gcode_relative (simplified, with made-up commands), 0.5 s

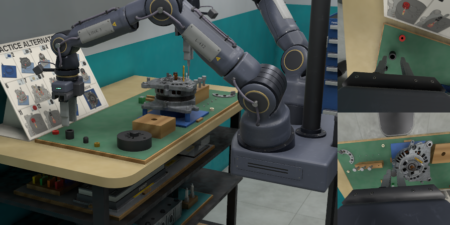R 408 -66 204, -1 0 -100, -1 100 0, 15. L 590 348 67, 0 0 -100, 20 -98 0, 38. Base. Camera -387 1596 547, 44 -85 -28, -89 -46 1

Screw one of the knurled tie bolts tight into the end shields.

T1 G91 G1 X0.6 Y-0.8 Z-6.4 A0.0 B0.0 C0.0 S0.1
